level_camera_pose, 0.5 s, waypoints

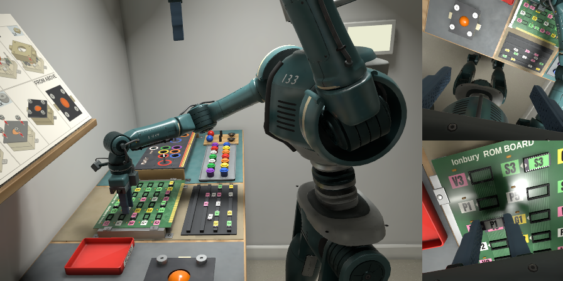R -294 553 981, 1 100 -1, 7 1 100, 31. L -74 44 827, 0 100 0, -7 0 100, 110. Base. Camera 1482, -2 34 94, 100 7 0
R426638495501600499507501600031 L481511457500600500493500600110 B500500500

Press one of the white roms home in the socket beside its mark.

R421640495500600499507501600015 L482511457
